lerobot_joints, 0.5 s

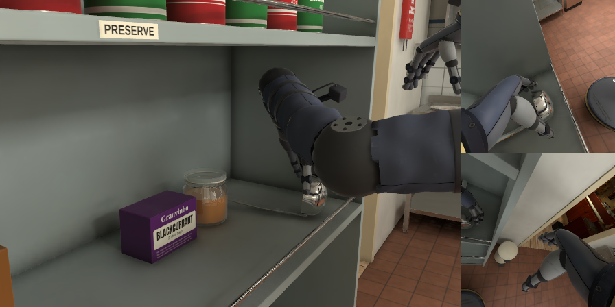R joints 130 57 -90 134 93 -106 97, 387 -223 259, 0 0 -100, 91 -42 0, 96, tips 15 -12 123, 21 106 124, 4 106 125, -13 107 122, -28 104 102. L joints 79 17 -71 70 98 -81 -26, 555 -5 68, -23 10 -97, -15 98 14, 96, tips 15 12 123, 21 -106 124, 4 -107 125, -13 -107 121, -27 -101 104. Torso joints 749. Camera 241 792 339, 53 -82 -24, -84 -54 0
{"right_j1.pos": 130.4, "right_j2.pos": 56.9, "right_j3.pos": -89.7, "right_j4.pos": 134.2, "right_j5.pos": 92.9, "right_j6.pos": -105.8, "right_j7.pos": 97.5, "right_grip.pos": 100, "right_thumb_x.pos": 14.9, "right_thumb_y.pos": -12.0, "right_thumb_z.pos": 123.1, "right_index_x.pos": 21.1, "right_index_y.pos": 105.6, "right_index_z.pos": 124.2, "right_middle_x.pos": 4.0, "right_middle_y.pos": 106.3, "right_middle_z.pos": 125.3, "right_ring_x.pos": -12.5, "right_ring_y.pos": 106.7, "right_ring_z.pos": 121.6, "right_little_x.pos": -28.1, "right_little_y.pos": 104.4, "right_little_z.pos": 102.2, "left_j1.pos": 79.0, "left_j2.pos": 16.6, "left_j3.pos": -70.8, "left_j4.pos": 69.9, "left_j5.pos": 98.1, "left_j6.pos": -80.9, "left_j7.pos": -26.3, "left_grip.pos": 100, "left_thumb_x.pos": 14.8, "left_thumb_y.pos": 12.4, "left_thumb_z.pos": 122.9, "left_index_x.pos": 21.1, "left_index_y.pos": -106.0, "left_index_z.pos": 124.1, "left_middle_x.pos": 4.1, "left_middle_y.pos": -106.8, "left_middle_z.pos": 125.3, "left_ring_x.pos": -12.6, "left_ring_y.pos": -106.9, "left_ring_z.pos": 121.5, "left_little_x.pos": -27.5, "left_little_y.pos": -101.1, "left_little_z.pos": 104.0, "t1.pos": 748.9}

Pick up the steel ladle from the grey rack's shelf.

{"right_j1.pos": 130.4, "right_j2.pos": 56.9, "right_j3.pos": -89.7, "right_j4.pos": 134.2, "right_j5.pos": 92.9, "right_j6.pos": -105.8, "right_j7.pos": 97.5, "right_grip.pos": 100, "right_thumb_x.pos": 14.9, "right_thumb_y.pos": -12.0, "right_thumb_z.pos": 123.1, "right_index_x.pos": 21.1, "right_index_y.pos": 105.6, "right_index_z.pos": 124.3, "right_middle_x.pos": 3.9, "right_middle_y.pos": 106.3, "right_middle_z.pos": 125.3, "right_ring_x.pos": -12.6, "right_ring_y.pos": 106.7, "right_ring_z.pos": 121.6, "right_little_x.pos": -28.2, "right_little_y.pos": 104.3, "right_little_z.pos": 102.2, "left_j1.pos": 79.3, "left_j2.pos": 14.1, "left_j3.pos": -72.6, "left_j4.pos": 67.1, "left_j5.pos": 96.3, "left_j6.pos": -81.5, "left_j7.pos": -25.2, "left_grip.pos": 100, "left_thumb_x.pos": 14.8, "left_thumb_y.pos": 12.6, "left_thumb_z.pos": 123.3, "left_index_x.pos": 21.0, "left_index_y.pos": -106.2, "left_index_z.pos": 124.0, "left_middle_x.pos": 4.1, "left_middle_y.pos": -106.6, "left_middle_z.pos": 125.4, "left_ring_x.pos": -12.5, "left_ring_y.pos": -106.8, "left_ring_z.pos": 121.3, "left_little_x.pos": -27.7, "left_little_y.pos": -104.1, "left_little_z.pos": 102.1, "t1.pos": 748.8}
